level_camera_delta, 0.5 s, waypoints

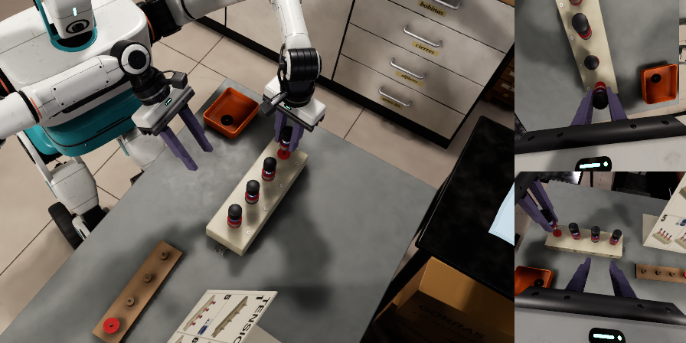R -64 979 616, 49 82 -30, -53 0 -85, 46. L 133 1025 694, 0 100 0, -78 0 62, 29. Base. Camera 1135, 5 86 51, 100 -6 0

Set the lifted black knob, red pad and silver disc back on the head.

R500500500 L500533500500500500511 B500500500
